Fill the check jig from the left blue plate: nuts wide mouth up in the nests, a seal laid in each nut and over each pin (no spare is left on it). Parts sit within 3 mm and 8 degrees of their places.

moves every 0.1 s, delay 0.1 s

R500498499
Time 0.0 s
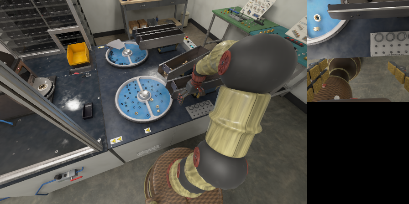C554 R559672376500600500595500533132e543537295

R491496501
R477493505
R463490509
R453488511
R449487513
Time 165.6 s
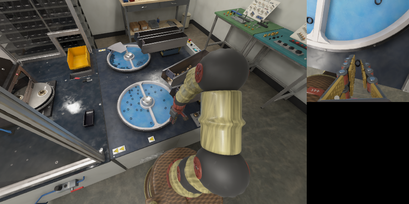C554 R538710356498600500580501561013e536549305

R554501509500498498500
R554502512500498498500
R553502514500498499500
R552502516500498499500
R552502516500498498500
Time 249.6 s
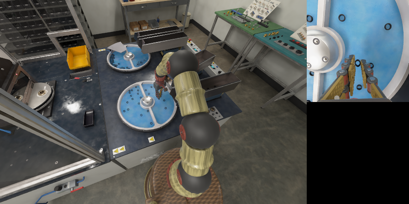C554 R510710413500600501584499554013e523568336

R516497449499498500500
R516497449
R516498449499499500500
R516498449499498500500
R519498451
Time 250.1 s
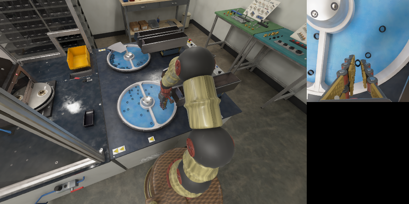C554 R519710386500600501583500556013e528557321

R523499453499498499500
R530500457
R536501463499498500500
R543502473499498500500
R548503482499498500500
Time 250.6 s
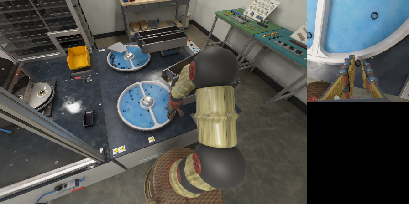C554 R533710362500600501581500559013e535550308

R551503493499498499500
R552504502499498499500
R552504509
R552505513500499499500
R551504514500498498500
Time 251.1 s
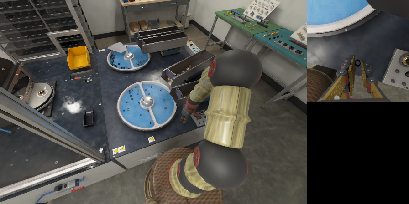C554 R559713359499600500579501562013e548552309

R551504514500498498500
R549505514
R543506512500499499500
R527510508
R510513503
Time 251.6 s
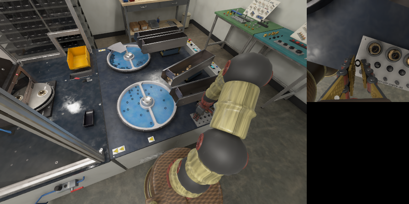C554 R585716366499600500577501564013e562559315

R501509500
hold
hold
R500499499
hold
